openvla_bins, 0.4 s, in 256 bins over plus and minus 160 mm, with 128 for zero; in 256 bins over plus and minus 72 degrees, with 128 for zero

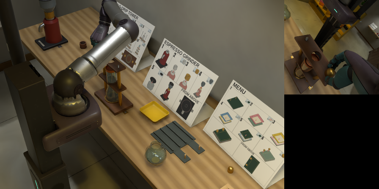R -200 -218 1917, 0 75 66, -47 58 -66, 24, tips 15 26 125, 23 65 125, 6 65 125, -10 40 66, -22 39 59. Base. Camera 1377, 0 -76 -65

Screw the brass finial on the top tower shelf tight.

128 128 128 128 128 128 16 129 129 128 128 124 128 128 124 128 128 128 128 128 128 128 128 128 128
